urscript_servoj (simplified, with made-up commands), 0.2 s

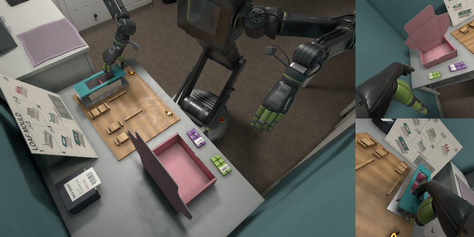R joints 103 59 -123 130 43 -70 97, 427 -241 98, -2 -1 -100, 98 -22 -2, 45, tips 15 16 124, 24 76 126, 6 76 126, -10 43 56, -22 42 51. L joints 59 112 -44 123 97 -62 18, 345 441 289, 0 0 -100, -100 0 0, 96, tips 15 12 123, 21 -106 124, 4 -106 125, -13 -107 122, -28 -104 102. Torso joints 416. Base. Camera 874 468 942, -43 -31 -85, -63 78 3
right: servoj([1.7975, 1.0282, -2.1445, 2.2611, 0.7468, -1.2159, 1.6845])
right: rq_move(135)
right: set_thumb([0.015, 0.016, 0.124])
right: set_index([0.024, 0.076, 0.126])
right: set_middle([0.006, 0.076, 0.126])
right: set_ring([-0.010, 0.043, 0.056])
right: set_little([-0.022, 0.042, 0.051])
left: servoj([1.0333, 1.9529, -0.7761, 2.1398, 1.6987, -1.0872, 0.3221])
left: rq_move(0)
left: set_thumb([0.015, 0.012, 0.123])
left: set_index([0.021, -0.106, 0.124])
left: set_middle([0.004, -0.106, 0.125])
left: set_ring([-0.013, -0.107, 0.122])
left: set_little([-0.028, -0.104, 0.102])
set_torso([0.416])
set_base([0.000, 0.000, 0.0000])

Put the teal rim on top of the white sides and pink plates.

right: servoj([1.7855, 1.0266, -2.1467, 2.2590, 0.7298, -1.2140, 1.6935])
right: rq_move(175)
right: set_thumb([0.017, 0.046, 0.117])
right: set_index([0.022, 0.059, 0.123])
right: set_middle([0.005, 0.061, 0.121])
right: set_ring([-0.011, 0.044, 0.055])
right: set_little([-0.021, 0.041, 0.051])
